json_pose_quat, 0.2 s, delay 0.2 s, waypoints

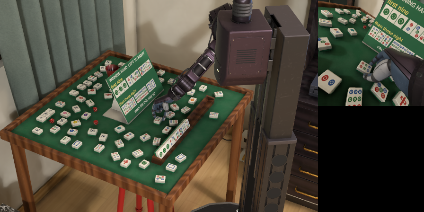R 296 -289 21, 13 23 -97, 88 -48 0, 14, tips 13 20 105, 13 58 105, 5 36 62, -8 33 55, -18 33 50. Base. Camera 476 1558 1367, -8 -82 -57, -100 10 0
{"arm": {"position": [0.296, -0.289, 0.021], "rotation": [0.066, -0.853, -0.506, -0.114], "gripper": 0.014, "thumb": [0.013, 0.020, 0.105], "index": [0.013, 0.058, 0.105], "middle": [0.005, 0.036, 0.062], "ring": [-0.008, 0.033, 0.055], "little": [-0.018, 0.033, 0.050]}, "base": [0.000, 0.000, 0.000]}

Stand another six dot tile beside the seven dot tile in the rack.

{"arm": {"position": [0.295, -0.289, 0.045], "rotation": [0.066, -0.853, -0.506, -0.112], "gripper": 0.000, "thumb": [0.014, 0.039, 0.099], "index": [0.015, 0.041, 0.100], "middle": [0.006, 0.036, 0.059], "ring": [-0.008, 0.033, 0.052], "little": [-0.018, 0.033, 0.048]}, "base": [-0.001, 0.000, 0.000]}
